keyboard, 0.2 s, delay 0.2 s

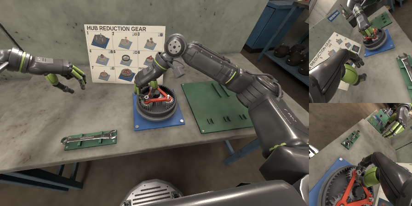R -32 379 350, 0 100 -1, -98 0 -20, 11, tips 15 32 124, 24 59 125, 6 58 125, -10 43 56, -22 42 51. L -290 319 338, 16 98 8, -86 18 -48, 26, tips 15 -26 124, 23 -67 126, 6 -67 125, -10 -40 66, -21 -39 59. Base. Head -9 50. Camera 490, 0 77 64, 100 0 0

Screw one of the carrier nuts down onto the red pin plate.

R> w1 e22 x11
